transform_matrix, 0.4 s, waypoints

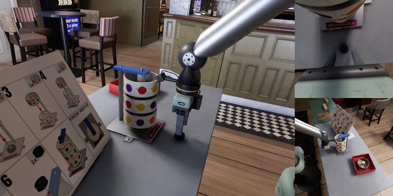R 445 -36 51, 0 0 -100, -1 -100 0, 50. Camera 350 503 410, 33 -83 -45, -92 -40 5
matrix: 1.000 -0.009 0.003 0.445 -0.009 -1.000 0.003 -0.036 0.003 -0.003 -1.000 0.051; gripper: 0.050

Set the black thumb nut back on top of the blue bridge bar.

matrix: 1.000 -0.009 0.003 0.446 -0.009 -1.000 0.003 -0.037 0.003 -0.003 -1.000 0.017
